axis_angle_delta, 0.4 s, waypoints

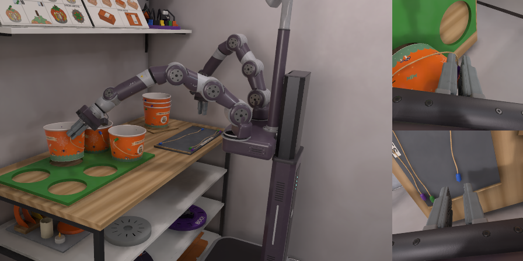R 409 -257 120, 0 0 -100, 97 -22 0, 22. L 625 588 169, 49 55 -67, 35 58 74, 10. Base. Camera -365 1659 628, 37 -88 -29, -91 -40 6

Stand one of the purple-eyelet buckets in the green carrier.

right position: 0.0 0.0 0.0
left position: 0.9 -0.5 -0.8; rotation: -0.58 -0.81 0.08 0.1; gripper: 0.0
base: 0.0 0.0 0.0
